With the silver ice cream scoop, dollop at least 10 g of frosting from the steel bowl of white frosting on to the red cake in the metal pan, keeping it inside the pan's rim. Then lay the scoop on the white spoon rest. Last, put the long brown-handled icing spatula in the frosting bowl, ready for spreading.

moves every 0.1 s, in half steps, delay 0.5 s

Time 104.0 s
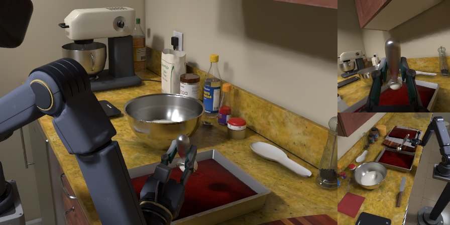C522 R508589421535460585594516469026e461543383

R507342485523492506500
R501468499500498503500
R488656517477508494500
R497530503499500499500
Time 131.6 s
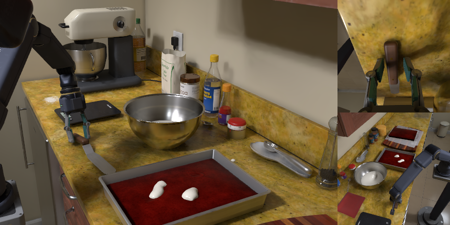C522 R428636532516596476582500557042e411539485

R500500500500500500460
R500500500500500500460
hold
hold
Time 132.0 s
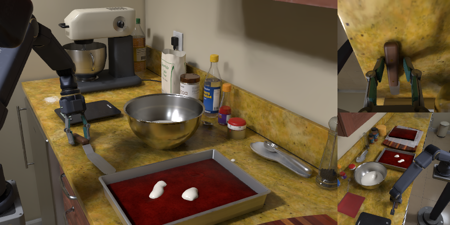C522 R428636532516596476582500557042e411539485

R500500500500500500460
hold
hold
hold
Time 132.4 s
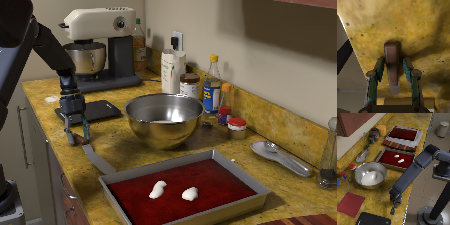C522 R428636532516596476582500557040e411539485

hold
hold
hold
R500484503501500501500
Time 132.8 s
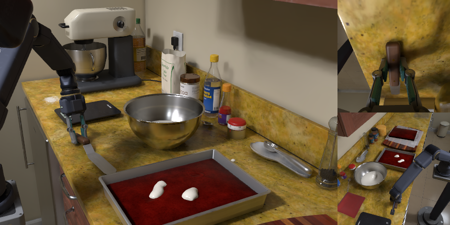C522 R428636532516596476582500557023e411539485

R500464506501498501500
R503434509501492501500
R507410510503488503500
R511400514503486506500
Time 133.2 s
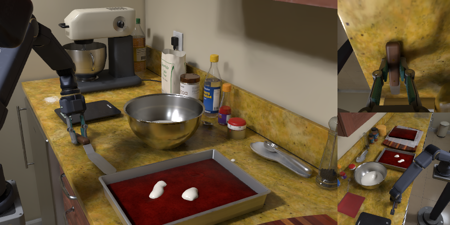C522 R428636532516596476582500557023e411539485

R515398516504486507500
R521398521506484509500
R525402526508482511500
R534410532511480514500
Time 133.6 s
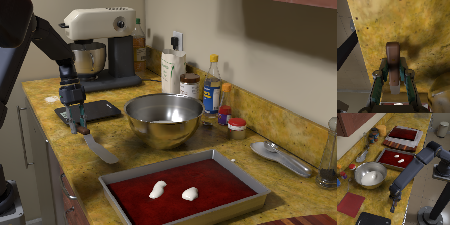C522 R429622534516596479579500561023e411533480

R539420537515480519500
R543438539518480521500
R543456539520480523500
R543476539521482524500
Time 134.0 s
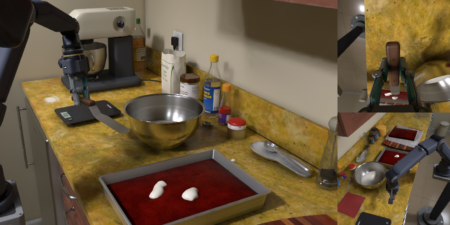C522 R433599539511598486571502571023e414528475

R542492537519482526500
R539504529519482526500
R536512523521484524500
R527514516518486519500
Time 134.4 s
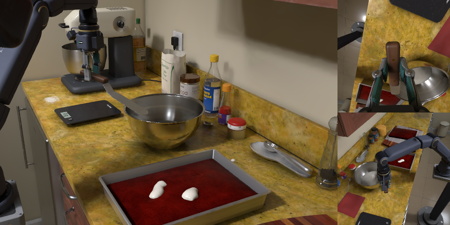C522 R441586546499600498560503580023e421530475

R517512509513490513500
R510506504507496507500
hold
hold
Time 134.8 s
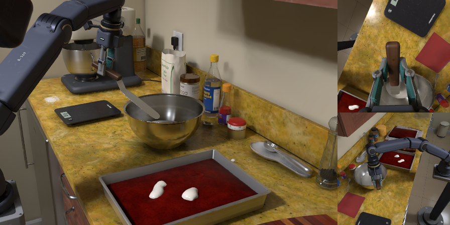C522 R451585554476596513546500589023e435542479

hold
R506510497499500499500
R514522492
R524534488497500497500
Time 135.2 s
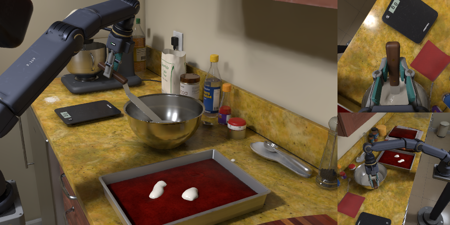C522 R454586555469593518542497591023e439545479

R531542486497500494500
R531546486496500493500
R527544488496500493500
R521540490497500491500
